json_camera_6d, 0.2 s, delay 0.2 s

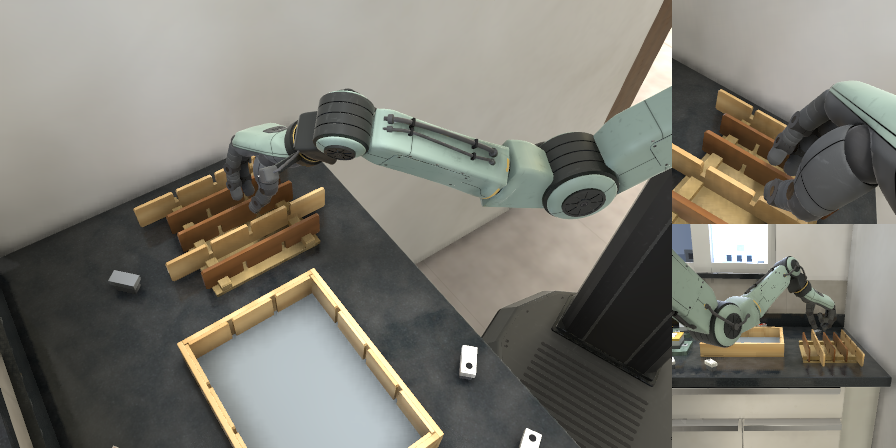R -138 -45 936, -25 67 70, -62 -66 42, 15, tips 20 39 149, 31 73 150, 8 74 150, -13 48 80. Camera 1697, 1 -62 -79
{"arm": {"position": [-0.138, -0.045, 0.936], "rotation": [-0.744, 0.330, -0.581, -0.620, -0.664, 0.418], "gripper": 0.015, "thumb": [0.020, 0.039, 0.149], "index": [0.031, 0.073, 0.150], "middle": [0.008, 0.074, 0.150], "ring": [-0.013, 0.048, 0.080]}}

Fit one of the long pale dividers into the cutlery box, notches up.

{"arm": {"position": [-0.142, -0.035, 0.937], "rotation": [-0.792, 0.275, -0.544, -0.555, -0.696, 0.456], "gripper": 0.016, "thumb": [0.019, 0.039, 0.148], "index": [0.031, 0.073, 0.150], "middle": [0.008, 0.074, 0.149], "ring": [-0.014, 0.048, 0.080]}}
